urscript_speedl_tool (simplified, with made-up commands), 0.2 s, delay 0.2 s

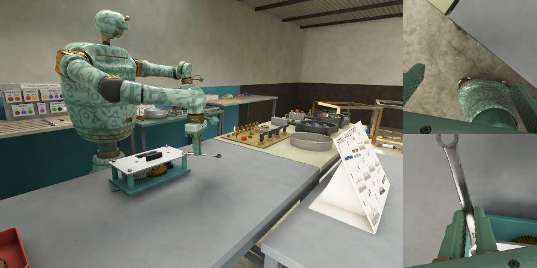R -12 301 834, 5 100 -2, -39 0 -92, 12. L -57 179 1324, 19 98 -6, -32 0 -95, 110. Base. Camera 399, 0 26 96, 100 -1 0

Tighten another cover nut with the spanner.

right: speedl(in_tool([-0.010, 0.066, -0.001, -0.06, -0.01, 1.19]), a=5)
right: rq_move(254)
left: speedl(in_tool([0.000, 0.000, 0.000, 0.00, 0.00, 0.00]), a=5)
left: rq_move(0)
set_base([0.000, 0.000, 0.00])
